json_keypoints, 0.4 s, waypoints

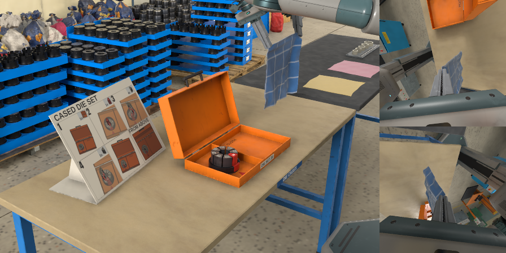R 582 -122 1126, -40 51 -76, -88 1 47, 3. L 587 160 1131, -47 -17 -87, 88 -2 -47, 2. Base. Camera -256 1838 1589, 54 -74 -40, -81 -59 0
{"right": {"points": [629.5, -183.6, 1217.3, 591.5, -122.4, 1120.6, 571.6, -122.1, 1131.3]}, "left": {"points": [643.3, 180.3, 1235.3, 597.1, 159.7, 1125.9, 577.8, 160.1, 1136.2]}, "base": [0.0, 0.0, 0.000]}

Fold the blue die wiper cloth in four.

{"right": {"points": [579.5, -181.3, 1162.9, 542.4, -120.4, 1065.6, 520.9, -120.1, 1077.0]}, "left": {"points": [589.3, 184.7, 1185.3, 542.2, 164.9, 1076.2, 524.5, 165.3, 1085.6]}, "base": [-0.1, -0.1, 0.000]}
